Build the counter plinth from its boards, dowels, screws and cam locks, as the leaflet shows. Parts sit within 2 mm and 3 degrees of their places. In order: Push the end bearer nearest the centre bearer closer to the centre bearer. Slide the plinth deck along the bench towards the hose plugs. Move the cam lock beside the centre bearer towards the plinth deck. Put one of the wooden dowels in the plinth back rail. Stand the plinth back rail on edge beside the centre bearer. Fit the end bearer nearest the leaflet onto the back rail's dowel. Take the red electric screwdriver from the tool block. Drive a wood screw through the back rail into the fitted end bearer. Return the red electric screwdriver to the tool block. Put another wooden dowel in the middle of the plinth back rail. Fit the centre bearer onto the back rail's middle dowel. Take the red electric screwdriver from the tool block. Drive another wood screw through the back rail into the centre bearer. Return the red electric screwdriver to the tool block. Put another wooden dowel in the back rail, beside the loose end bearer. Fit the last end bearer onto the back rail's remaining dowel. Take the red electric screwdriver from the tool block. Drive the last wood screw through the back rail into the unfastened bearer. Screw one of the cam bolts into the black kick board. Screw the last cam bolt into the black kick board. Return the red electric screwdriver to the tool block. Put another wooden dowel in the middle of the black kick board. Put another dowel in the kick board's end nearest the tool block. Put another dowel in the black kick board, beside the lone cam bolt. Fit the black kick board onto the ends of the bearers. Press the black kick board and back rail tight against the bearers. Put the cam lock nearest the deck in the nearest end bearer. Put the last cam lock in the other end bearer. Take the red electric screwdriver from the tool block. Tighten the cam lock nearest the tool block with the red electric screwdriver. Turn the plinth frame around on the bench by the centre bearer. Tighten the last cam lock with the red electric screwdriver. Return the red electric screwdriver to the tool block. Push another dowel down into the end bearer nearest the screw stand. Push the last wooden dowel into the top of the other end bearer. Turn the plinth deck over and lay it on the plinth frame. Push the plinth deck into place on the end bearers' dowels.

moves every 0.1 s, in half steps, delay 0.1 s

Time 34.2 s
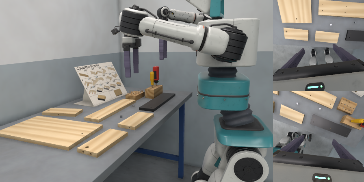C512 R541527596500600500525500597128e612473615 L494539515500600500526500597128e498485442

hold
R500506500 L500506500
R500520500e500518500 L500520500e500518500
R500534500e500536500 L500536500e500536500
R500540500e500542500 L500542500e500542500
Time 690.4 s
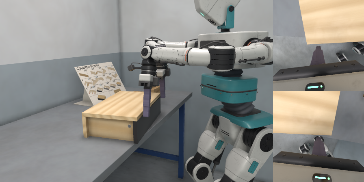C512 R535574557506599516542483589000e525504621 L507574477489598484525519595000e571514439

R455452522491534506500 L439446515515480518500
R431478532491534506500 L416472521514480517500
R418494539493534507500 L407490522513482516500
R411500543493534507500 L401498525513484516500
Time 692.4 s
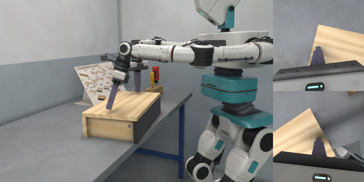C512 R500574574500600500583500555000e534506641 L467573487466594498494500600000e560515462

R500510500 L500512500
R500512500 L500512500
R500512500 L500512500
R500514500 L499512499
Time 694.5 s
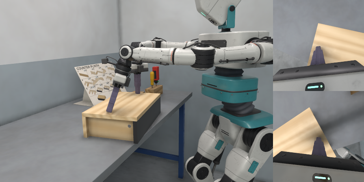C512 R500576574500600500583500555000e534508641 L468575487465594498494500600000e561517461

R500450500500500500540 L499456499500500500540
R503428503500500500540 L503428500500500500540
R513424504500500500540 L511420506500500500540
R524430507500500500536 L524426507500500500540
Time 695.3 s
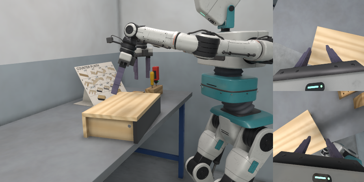C512 R509553577500600500583501555070e538499645 L476552489465594498494500600070e563506455

R537478511 L538478510e509490483
R513492504 L513492504e501498496
hold
hold
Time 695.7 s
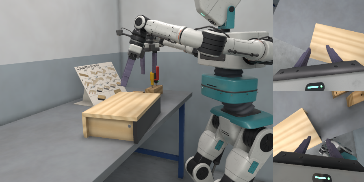C512 R517547579500600500583500555070e541498648 L484546492465594498494500600070e565504451

hold
hold
hold
hold
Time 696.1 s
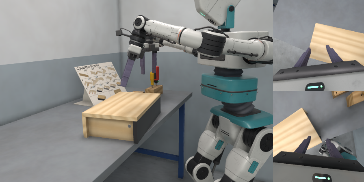C512 R517547579500600500583500555070e541498648 L484546492466594498494500600070e565504451

hold
hold
hold
hold
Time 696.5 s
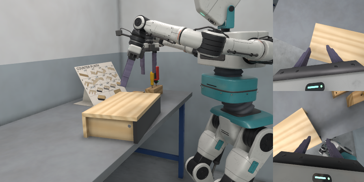C512 R517547579500600500583500555070e541498648 L484546492466594498494500600070e565504451

done
